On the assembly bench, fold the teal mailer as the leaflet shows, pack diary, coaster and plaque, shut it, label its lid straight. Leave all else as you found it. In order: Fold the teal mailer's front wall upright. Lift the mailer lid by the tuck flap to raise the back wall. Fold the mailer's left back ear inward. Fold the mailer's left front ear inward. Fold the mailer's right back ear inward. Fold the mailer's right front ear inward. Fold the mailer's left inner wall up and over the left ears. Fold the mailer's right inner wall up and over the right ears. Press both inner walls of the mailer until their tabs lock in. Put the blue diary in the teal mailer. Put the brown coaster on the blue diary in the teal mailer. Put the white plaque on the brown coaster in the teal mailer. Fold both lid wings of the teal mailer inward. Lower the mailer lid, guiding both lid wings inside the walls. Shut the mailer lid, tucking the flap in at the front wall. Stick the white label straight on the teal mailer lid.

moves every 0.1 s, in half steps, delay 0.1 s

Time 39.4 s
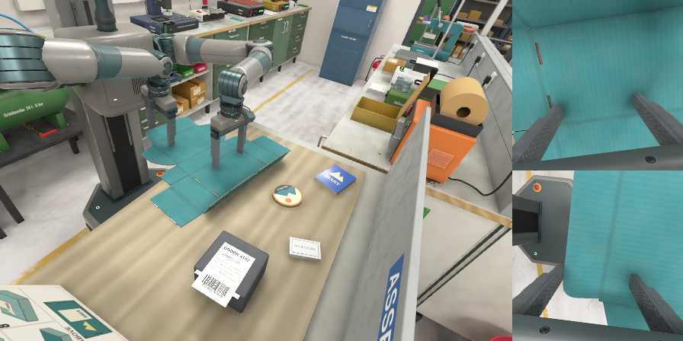C540 R429639452491599507577511438102e394553376 L491641432501600499438500422109e511576515

R531468480504502501483
R526470483492502488500
R519476488486502481473
R509482496482502478500
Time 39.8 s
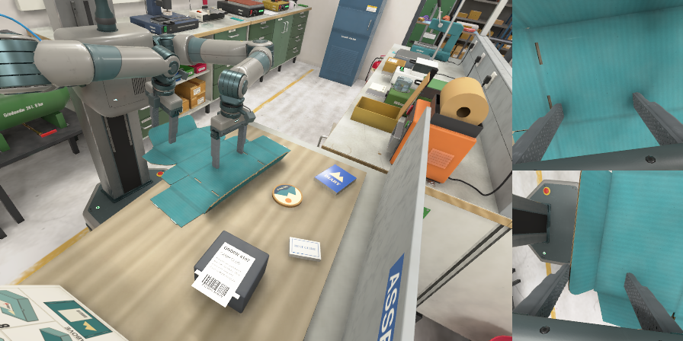C540 R432634449488599509577515438071e392554375 L491641432501600500438500422109e511576515

R504488499482500478475
R497494504487500483500e496460522
R493498507492500490464
R488500510
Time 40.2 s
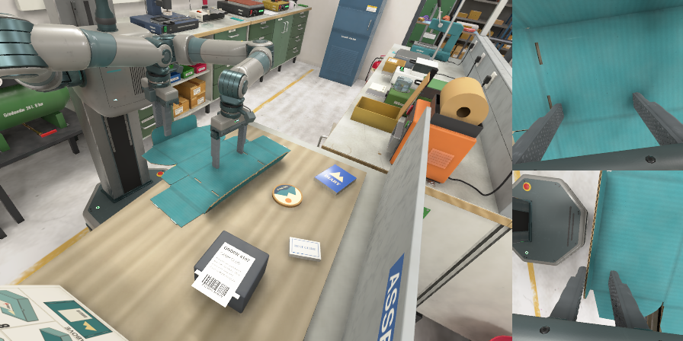C540 R432632449499600501578501437021e391547377 L491641432501600500438500422109e511576514

R490500508
hold
R498502502
hold
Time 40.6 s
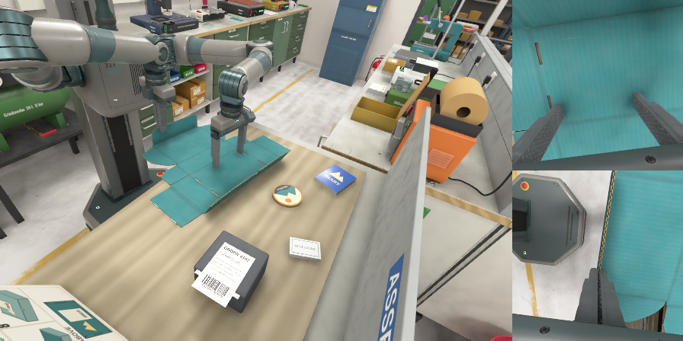C540 R430632451500600500578499437002e391545379 L491641432500600500438500422109e511576514

hold
hold
L506508501500500500500
L513472505498506500500
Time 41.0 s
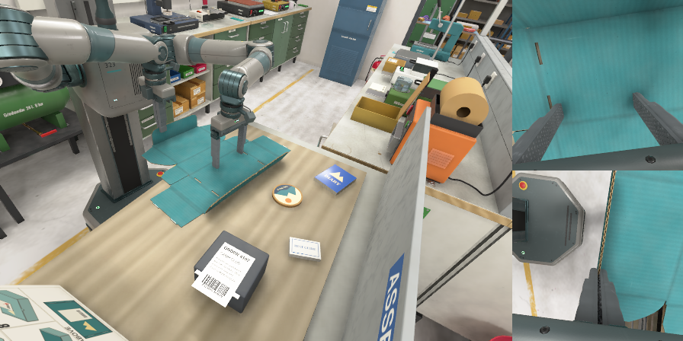C540 R430632451501600499578498437002e391544379 L491641432501600500438500422109e511576514

L533460517490530498500
L555452532480558498480
L566460548474580497500
L572476556472592496500
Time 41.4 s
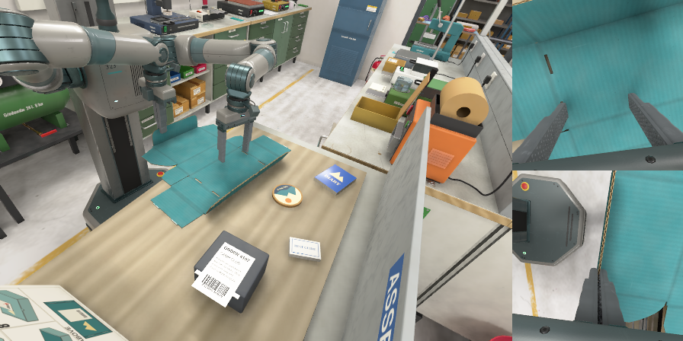C540 R431632450501600500578500437002e391545379 L497637434500600494425496434090e513575520

L576488557470596496500
L579492555470598496500
L578492557470598496500
L578490559470598496500e513544603
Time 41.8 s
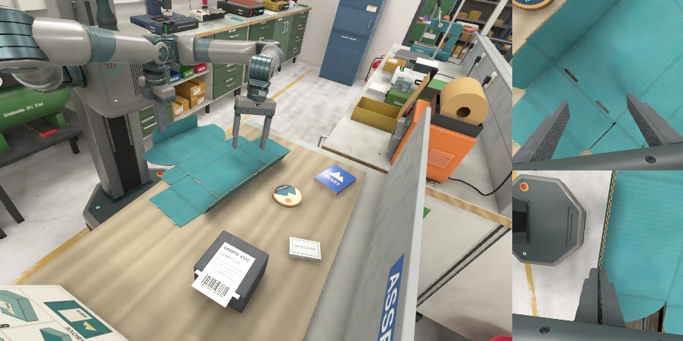C540 R430632451501600500577499437002e390544379 L509634443495598479402491482090e518580539

L576490559468598495500e508540589
L573490560470596496500
L568498557472590496500
L557508549476580497500
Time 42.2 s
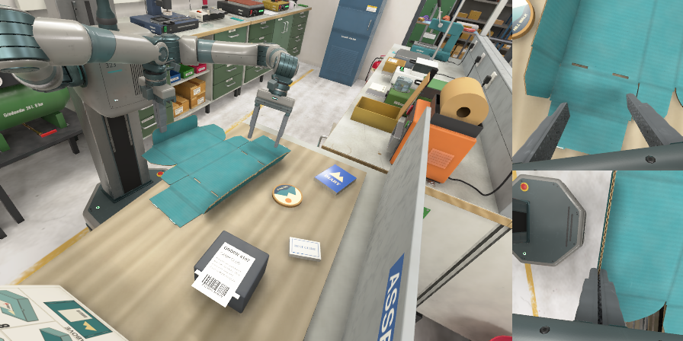C540 R430632451501600500577499437002e391544379 L522633453482593469407494536090e520586555

L540530535482556496500
R498498500 L521550519490532498500
R499488496 L506560509
R500472492500498500500 L500558502
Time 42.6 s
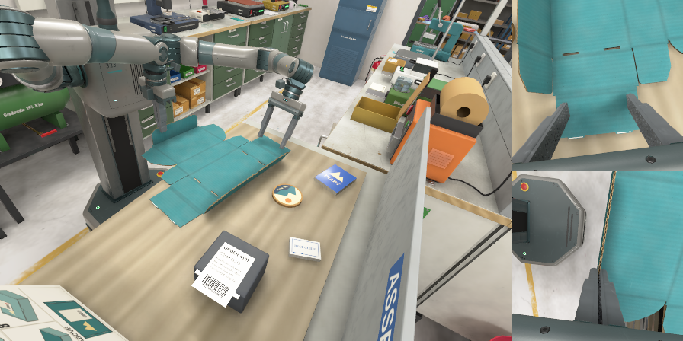C540 R431632451500600500577500437002e391544379 L528638458473591467422500562090e520592560

R502442490500498500500 L498540500
R507412487
R519384477
R533364468e459454510
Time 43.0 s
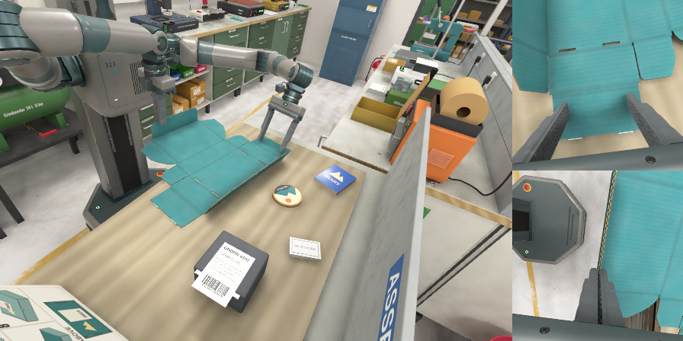C540 R431622450500600500578500437002e388541379 L528640458473590466422500563090e520595560

R550352457e464454515
R566352446e476458519
R581362433e492470521
R596374422e508480522
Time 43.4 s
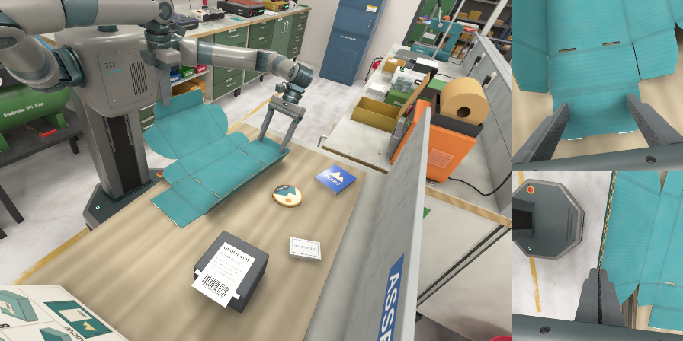C540 R439600443499600500578501437002e382535381 L528640458473590466422500562090e520595560

R608392412e524490521
R618410404e539498527
R625432397e553506529
R632454393e565514534
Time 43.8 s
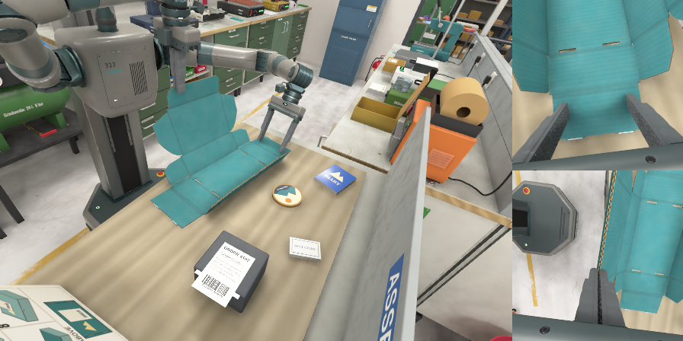C540 R455582430498600501578502438002e386532385 L528640458473590466422500562090e520595560

R636478387
R638500386
R638526387
R633548389497500493500
